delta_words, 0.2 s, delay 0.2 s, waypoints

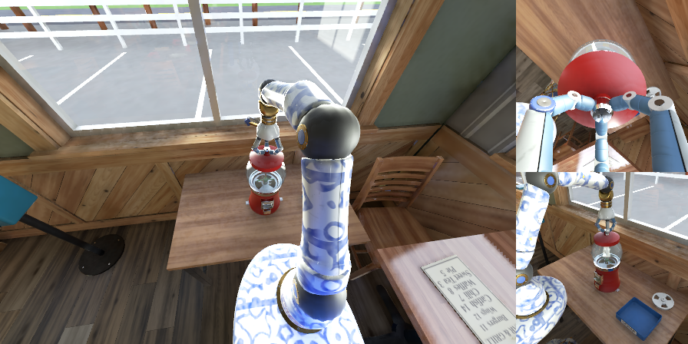R 37 491 546, 0 100 0, 87 0 50, 24, tips 0 -20 131, 17 10 132, -17 9 132. Base. Head -7 49. Camera 883, 0 75 66, 100 0 0

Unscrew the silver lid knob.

R left 2 up 4 ccw 48 close 15t500512491i482489485m518490486 B500500500
